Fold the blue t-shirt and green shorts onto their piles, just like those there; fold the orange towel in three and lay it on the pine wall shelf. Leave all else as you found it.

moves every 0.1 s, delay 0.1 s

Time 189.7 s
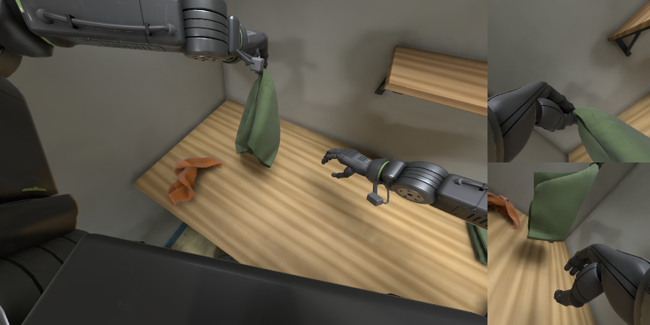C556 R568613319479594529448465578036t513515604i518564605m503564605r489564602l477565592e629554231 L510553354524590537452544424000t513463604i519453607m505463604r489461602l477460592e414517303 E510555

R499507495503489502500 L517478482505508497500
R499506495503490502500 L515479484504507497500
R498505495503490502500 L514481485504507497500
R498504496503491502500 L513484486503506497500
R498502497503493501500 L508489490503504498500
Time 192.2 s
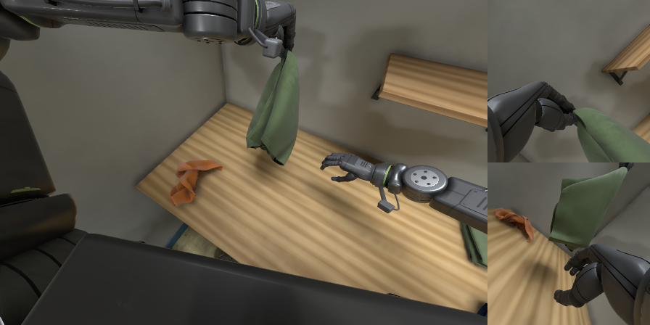C556 R568615316469591529434458562036t513515604i518564605m503564605r489564602l477565592e629555229 L520540345535585540444553437000t513463604i519453607m505463604r489461602l477460592e417512301 E510555

R498472499e500473502 L498472499e500474501
R498473499e500473502 L499473499e500474501
R498473499e500473502 L499472498e500474501
R499473499e500474502 L499472498e500474500
R499474499e500475502 L498474498e500475500
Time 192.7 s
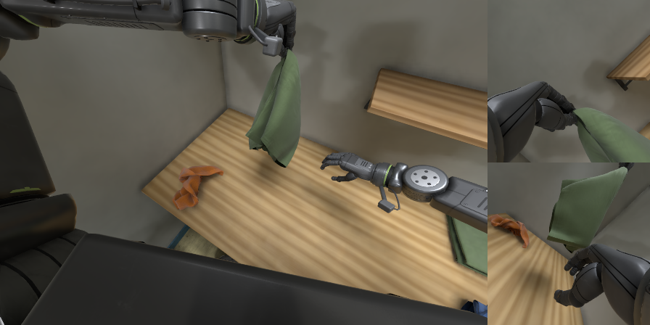C556 R568615316469591529434458562036t513515604i518564605m503564605r489564602l477565592e629557229 L520540345535585540444553437000t513463604i519453607m505463604r489461602l477460592e417513301 E510555

R499474499e500475501 L498474499e500475500
R499477499e500476502 L498477499e500476501
R499482499e500479504 L499482499e500480503
hold
hold
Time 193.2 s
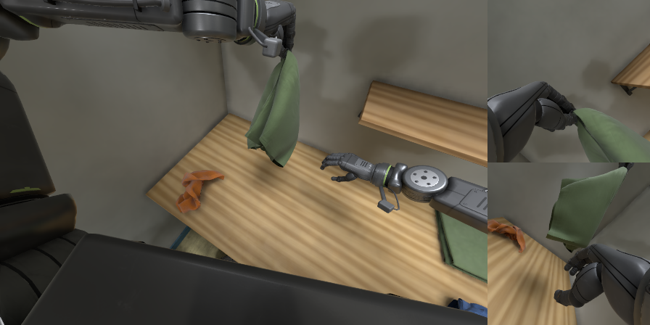C556 R568615316469591529434458562036t513515604i518564605m503564605r489564602l477565592e629556229 L520540345535585540444553437000t513463604i519453607m505463604r489461602l477460592e416512302 E510555

R499499499
hold
hold
hold
hold
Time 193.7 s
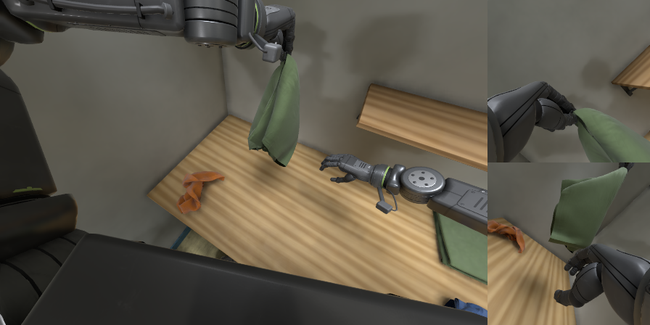C556 R568616316469591529434458562036t513515604i518564605m503564605r489564602l477565592e628557230 L521541345535585540444553436000t513463604i519453607m505463604r489461602l477460592e416514302 E510555

hold
hold
hold
hold
hold
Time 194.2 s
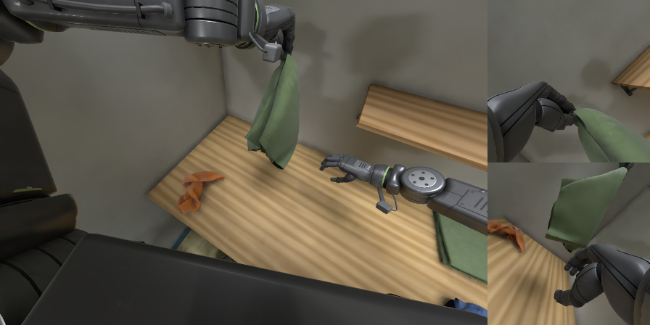C556 R568616316469591529434458562036t513515604i518564605m503564605r489564602l477565592e628557230 L521541345535585540444553436000t513463604i519453607m505463604r489461602l477460592e417514302 E510555

hold
hold
hold
hold
hold
